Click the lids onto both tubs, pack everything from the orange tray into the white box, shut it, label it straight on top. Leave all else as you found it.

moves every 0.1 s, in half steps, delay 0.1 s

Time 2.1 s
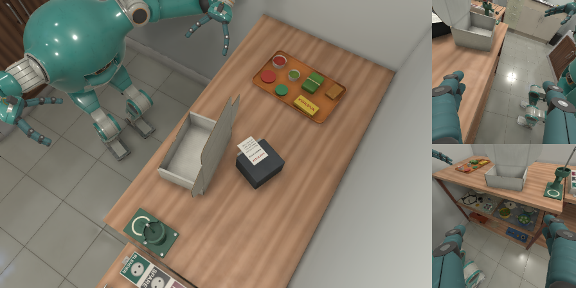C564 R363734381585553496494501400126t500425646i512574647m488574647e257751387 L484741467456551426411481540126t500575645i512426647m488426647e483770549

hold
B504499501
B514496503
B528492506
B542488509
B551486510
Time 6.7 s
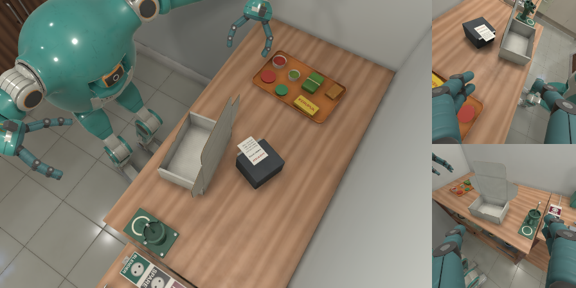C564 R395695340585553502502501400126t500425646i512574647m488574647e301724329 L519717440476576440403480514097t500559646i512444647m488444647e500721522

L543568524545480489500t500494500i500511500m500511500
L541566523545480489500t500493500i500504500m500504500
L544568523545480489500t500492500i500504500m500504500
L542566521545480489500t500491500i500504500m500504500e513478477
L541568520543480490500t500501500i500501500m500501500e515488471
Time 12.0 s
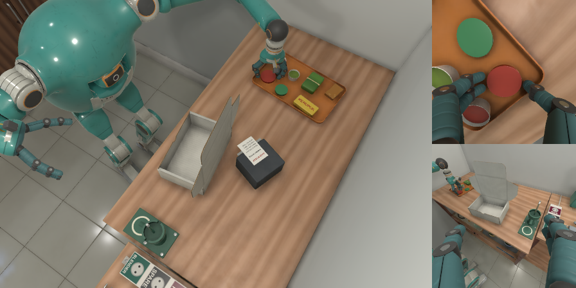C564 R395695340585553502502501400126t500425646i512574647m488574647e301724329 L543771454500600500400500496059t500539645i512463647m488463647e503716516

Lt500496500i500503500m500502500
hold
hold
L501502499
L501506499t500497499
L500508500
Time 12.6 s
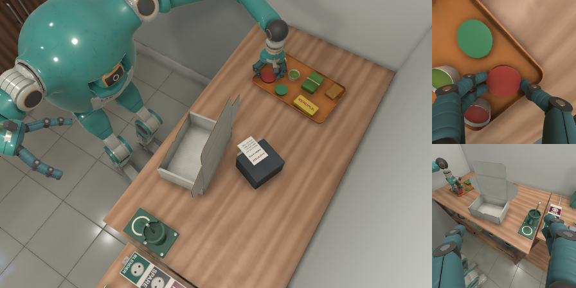C564 R395695340585553502502501400126t500425646i512574647m488574647e301724329 L543771454500600500400500496054t500536646i512465647m488465647e503716516

hold
L499508501
hold
hold
L500492500
L500474503
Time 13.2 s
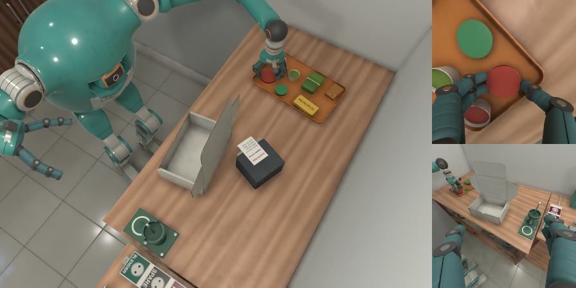C564 R395695340585553502502501400126t500425646i512574647m488574647e301724329 L543771454501600500400501497054t500536645i512465647m488465647e503717516

L503452521500494500500
L506444545500490500500
L511464572500484500500
L515490588500480500500
L514502590501480501500
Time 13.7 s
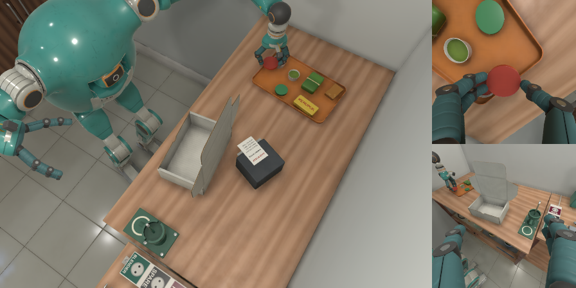C564 R395695340585553502502501400126t500425646i512574647m488574647e301724329 L545761465500600500401500487054t500536645i512465647m488465647e500708522

L512502577501484501500
L508500555500488500500
L505500534500492500500
L502500515
hold
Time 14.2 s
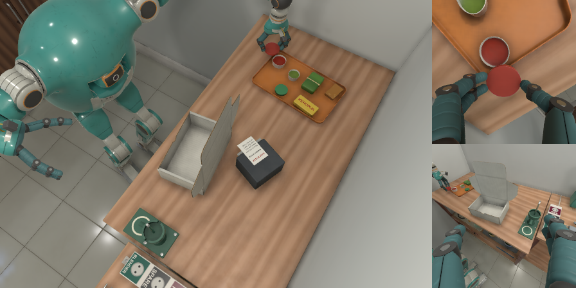C564 R395695340585553502502501400126t500425646i512574647m488574647e301724329 L547761480500600500403500476054t500536645i512465647m488465647e493693529

hold
hold
L510500504
L519500509
L519500512
L516500509
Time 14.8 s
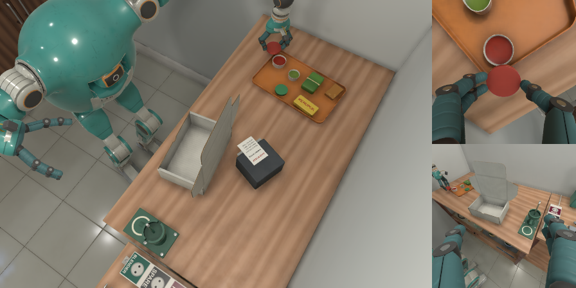C564 R395695340585553502502501400126t500425646i512574647m488574647e301724329 L550761482500600500403500476054t500536645i512465647m488465647e493695529

L510500506
L503500503
hold
hold
L503500481
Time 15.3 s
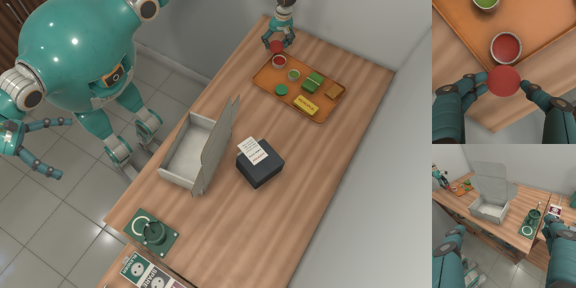C564 R395695340585553502502501400126t500425646i512574647m488574647e301724329 L552761483500600500403500476054t500536645i512465647m488465647e494696529

L509502463
L514504445
L513506440
L509514454
L503522479
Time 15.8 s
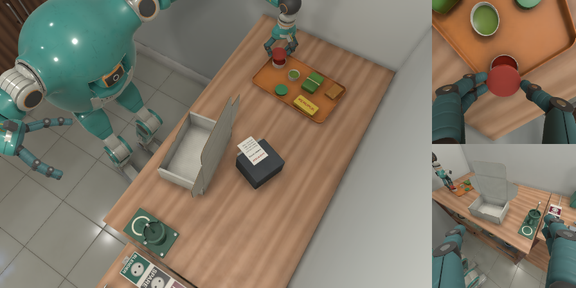C564 R395695340585553502502501400126t500425646i512574647m488574647e301723329 L554762473500600500403500476054t500536645i512465647m488465647e500708523

L501520496
L500516500
hold
hold
hold
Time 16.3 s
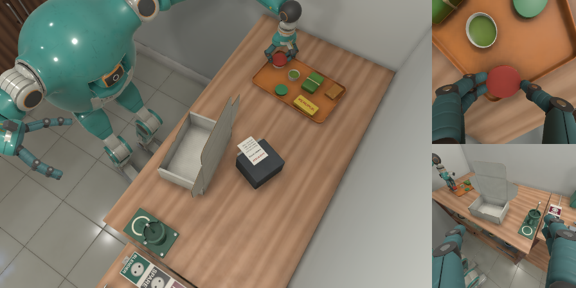C564 R395695340585553502502501400126t500425646i512574647m488574647e301723329 L555766470500600500403500476054t500536645i512465647m488465647e501711521

Lt500498500i500501500m500501500
Lt500499500i500500501m500500501
Lt500502500i500498500m500498500
Lt500503500i500497500m500497500
Lt500503500m500497500
Li500498500m500497500
hold
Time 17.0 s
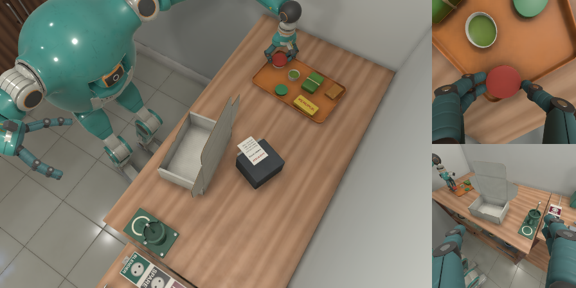C564 R395695340585553502502501400126t500425646i512574647m488574647e301724329 L555766470500600500403500476060t500539645i512462647m488462647e501711521

Lt500501500
hold
L500496500
L500490500
L500484500
L500484500
hold
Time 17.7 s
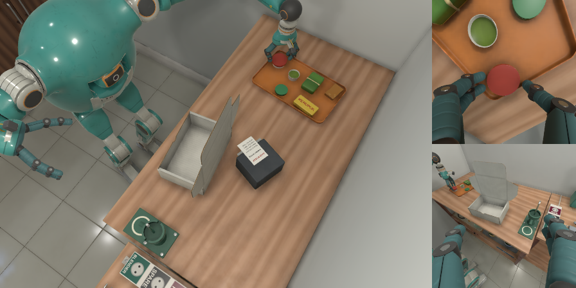C564 R395695340585553502502501400126t500425646i512574647m488574647e301724329 L555764470500600500403500476061t500540645i512462647m488461647e501711521

hold
hold
Lt500492500i500509499m500509499
Lt500488500i500512499m500512499
Lt500488500i500512500m500512500
Lt500492500i500507500
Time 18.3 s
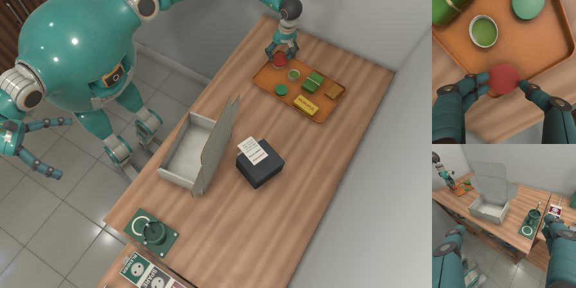C564 R395695340585553502502501400126t500425646i512574647m488574647e301724329 L555763470500600500403500476045t500532645i512470646m488469646e501710521

L501500499t500494498i500505499m500505499
Lt500496499
Lt500495499i500505499m500505499
Lt500495499
Lt500500501i500501501m500501501
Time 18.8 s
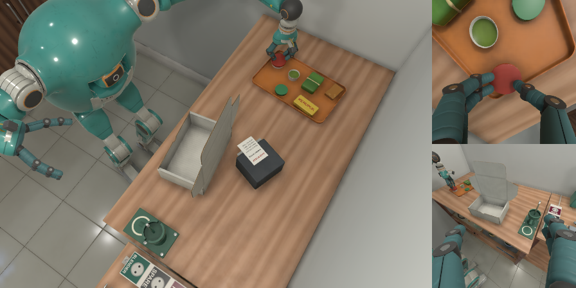C564 R395695340585553502502501400126t500425646i512574647m488574647e301724329 L555763470500600500403500476029t500523644i512477646m488476646e501710521

Lt500496500i500503500m500503500
Lt500488497i500509498m500509498
Lt500482494i500514496m500514496
Lt500505502i500498501m500498501
hold
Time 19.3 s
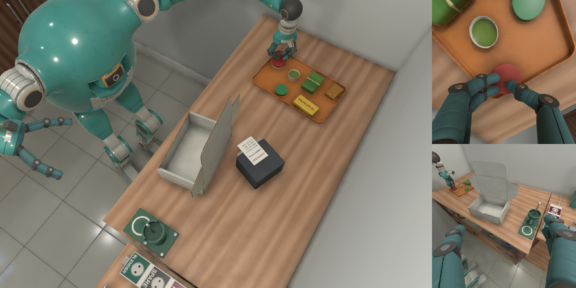C564 R395695340585553502502501400126t500425646i512574647m488574647e301724329 L555763470500600500403500476006t500509641i512487644m488487644e501710521

hold
L500502500
Lt500502500
hold
hold
L500506500
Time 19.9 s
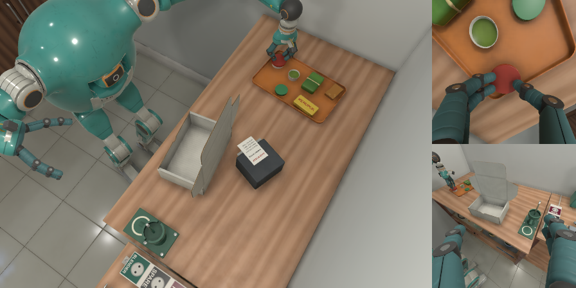C564 R395695340585553502502501400126t500425646i512574647m488574647e301724329 L555763470500600500403500476028t500523646i512479646m488478647e501710521

L500512500
L499514501
L499518501i500499500
L499526501
L500532500
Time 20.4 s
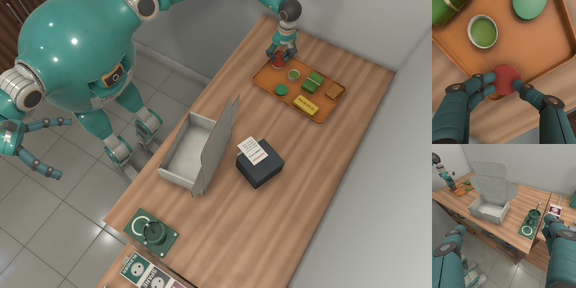C564 R395695340585553502502501400126t500425646i512574647m488574647e301723329 L555765470500600500403500476028t500523645i512478646m488478646e501711521

L500536500
L500538500t500499500i500501500m500501500
Lt500495499i500504499m500504499
Lt500490497i500508498m500508498
L499526501t500485495i500511497m500512497
L501514501t500483495i500512497m500513497
L501500501t500488496i500508498m500509498
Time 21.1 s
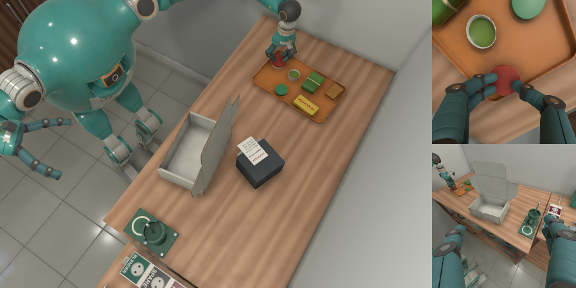C564 R394696340585553502502501400126t500425646i512574647m488574647e301724329 L554765469500600500403500476019t500519643i512483644m488482644e501711521

L500484500t500498501i500500501m500501501
L500482500t500515506i500487505m500488505
Li500488504m500488504
L500500500
L500500500
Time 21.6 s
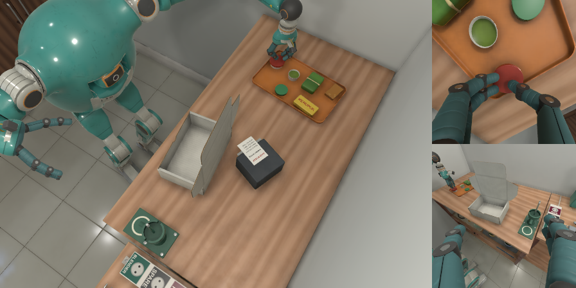C564 R395695340585553502502501400126t500425646i512574647m488574647e301723329 L555763470500600500403500476019t500518644i512482646m488482646e501710521

L499498499t500505500i500496500m500496500
L498486496500494500500t500512500i500488500m500488500
L501474490500486500500t500514500i500486500m500486500
L503476479499470499500i500488500
L501486469500456500500
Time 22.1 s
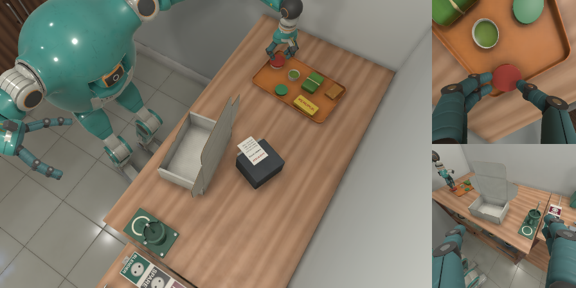C564 R395695340585553502502501400126t500425646i512574647m488574647e301723329 L555760469500600500404500471045t500532645i512470647m488470647e501710520

L499490465500450500500
L501492463500450500500
L501494463500450500500
L501494463500450500500
L499494465501450499500
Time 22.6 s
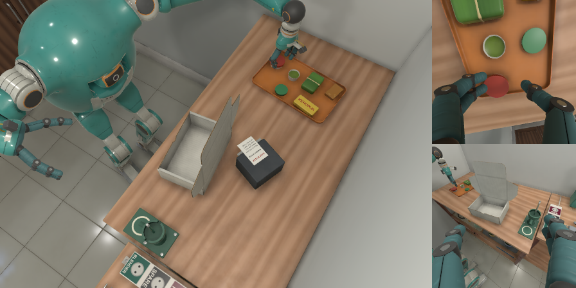C564 R395695340585553502502501400126t500425646i512574647m488574647e301723329 L555757460500600500426500433056t500537645i512464646m488464647e505713513

L501494463500450497500
L502494464499450499500
L501494466500448500500
L499494465500448500500e510492471
L501494463500450500500
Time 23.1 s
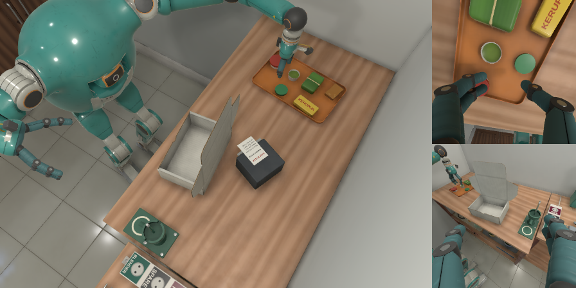C564 R395695340585553502502501400126t500425646i512574647m488574647e301723329 L555756450500600500465500406056t500537645i512464646m488464647e507715504

L501494466499450499500
L499498465499450499500e508500470
L501506466500452500500e504494474
L501514469500458500500e503498479
L500524482500474500500
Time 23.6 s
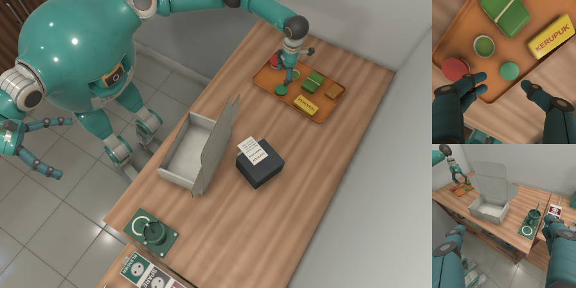C564 R395695340585553502502501400126t500425646i512574647m488574647e301723329 L555755440500600500511500401056t500537645i512464646m488464647e509714497

L499528492500488500500
L501516499500494500500
L500506500
hold
hold
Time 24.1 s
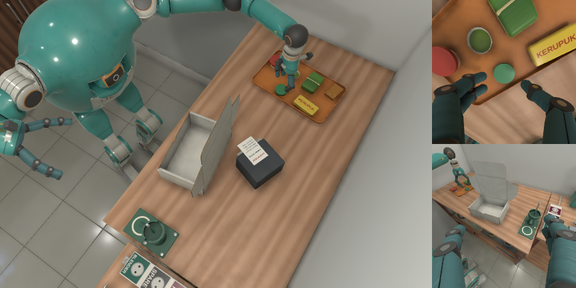C564 R395695340585553502502501400126t500425646i512574647m488574647e301723329 L555760438500600500525501403056t500537645i512464646m488464647e510715495

L499514499
L500532497
L500544497
L500544497
L500534497
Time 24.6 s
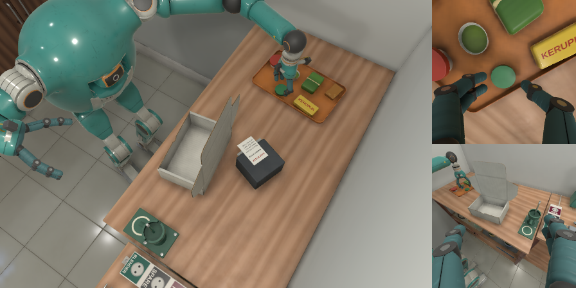C564 R395695340585553502502501400126t500425646i512574647m488574647e301724329 L555767437500600500525500403056t500537645i512464646m488464647e509718495

L499522499
hold
L500502500
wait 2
Lt500496500i500504500m500504500
Lt500493500i500507500m500506500
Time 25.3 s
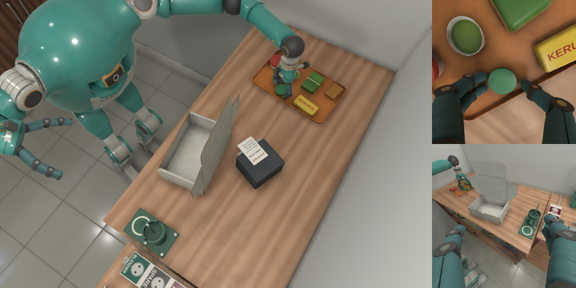C564 R395695340585553502502501400126t500425646i512574647m488574647e301724329 L555771437500600500525500403056t500537645i512464646m488464647e509720495

Lt500497500i500502500m500503500
Lt500497500i500502500m500503500
Lt500495500i500505500m500505500
Li500505500
Li500505500m500505500
Li500501499m500501499
Lt500497499i500501499
hold
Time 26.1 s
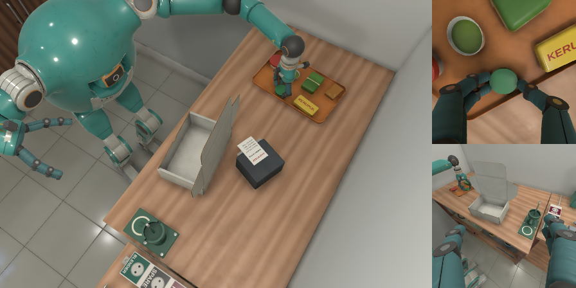C564 R395695340585553502502501400126t500425646i512574647m488574647e301724329 L555770437500600500525500403043t500530646i512470647m488471647e509720495

Li500502500
Lm500502500
hold
L500504500
L500506500
L500508500
